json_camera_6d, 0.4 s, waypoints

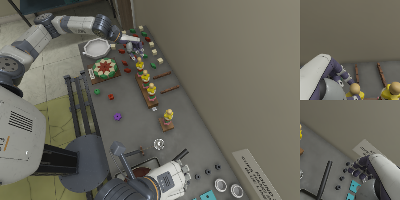R 44 221 442, 1 45 89, 93 -34 16, 70, tips 15 5 124, 21 89 126, 4 90 126, -12 90 121, -28 92 108. L -55 -219 760, 32 78 54, -80 53 -29, 11, tips 15 -25 124, 16 -59 126, 6 -44 72, -10 -41 64, -21 -39 58. Camera 773, -1 -45 -89
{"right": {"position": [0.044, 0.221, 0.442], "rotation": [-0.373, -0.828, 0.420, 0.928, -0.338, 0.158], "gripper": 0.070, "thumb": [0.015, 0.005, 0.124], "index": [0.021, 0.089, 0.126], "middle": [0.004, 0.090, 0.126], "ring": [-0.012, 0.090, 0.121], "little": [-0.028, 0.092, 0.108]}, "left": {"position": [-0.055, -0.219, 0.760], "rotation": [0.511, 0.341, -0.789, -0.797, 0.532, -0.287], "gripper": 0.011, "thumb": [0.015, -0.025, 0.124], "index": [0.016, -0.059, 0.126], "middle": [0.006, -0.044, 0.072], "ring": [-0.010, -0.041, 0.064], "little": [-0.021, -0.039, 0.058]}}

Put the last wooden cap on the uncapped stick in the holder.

{"right": {"position": [0.044, 0.221, 0.442], "rotation": [-0.373, -0.828, 0.420, 0.928, -0.338, 0.158], "gripper": 0.070, "thumb": [0.015, 0.005, 0.125], "index": [0.021, 0.089, 0.126], "middle": [0.004, 0.090, 0.126], "ring": [-0.012, 0.090, 0.121], "little": [-0.028, 0.092, 0.108]}, "left": {"position": [-0.055, -0.219, 0.760], "rotation": [0.512, 0.341, -0.789, -0.797, 0.532, -0.287], "gripper": 0.013, "thumb": [0.015, -0.023, 0.124], "index": [0.016, -0.061, 0.126], "middle": [0.006, -0.044, 0.072], "ring": [-0.010, -0.041, 0.064], "little": [-0.021, -0.039, 0.058]}}
